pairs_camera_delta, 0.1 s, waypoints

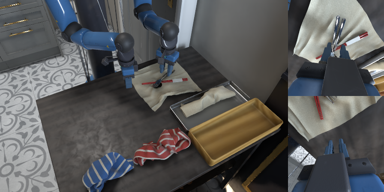R -73 -59 1018, 1 65 76, 20 74 -64, 20. L 106 -120 1079, 1 65 76, 83 41 -37, 30. Base. Camera 790, -1 -65 -76

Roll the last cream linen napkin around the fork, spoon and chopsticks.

R: position x=+0 y=+1 z=+0 rotation rx=-0.1 ry=-0.2 rz=-0.2 | L: position x=-2 y=+7 z=+5 rotation rx=+0.0 ry=+0.0 rz=+0.1 grip=-3 | base forward=+0 left=+0 turn_left=+0.0
